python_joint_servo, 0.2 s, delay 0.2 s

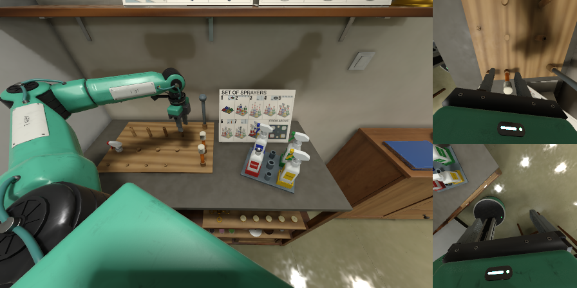R joints -9 130 25 112 131 -87 32, 451 -366 1293, 0 0 -100, 0 -100 0, 110. L joints 104 74 -103 110 -87 88 -41, 513 435 1064, 0 0 -100, 97 24 0, 44. Torso joints 696. Base. Head 29 46. Camera 125 40 1488, 61 34 -72, 49 -87 0
right.servo_j([-0.151, 2.263, 0.438, 1.949, 2.288, -1.510, 0.566])
right.gripper.move(0.110)
left.servo_j([1.811, 1.297, -1.805, 1.916, -1.517, 1.543, -0.718])
left.gripper.move(0.044)
torso.move(0.696)
base.move(0.000, 0.000, 0.000)
head.move(0.508, 0.799)

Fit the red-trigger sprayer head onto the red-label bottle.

right.servo_j([-0.153, 2.264, 0.438, 1.948, 2.287, -1.509, 0.566])
left.servo_j([1.777, 1.511, -1.785, 1.892, -1.564, 1.559, -0.880])
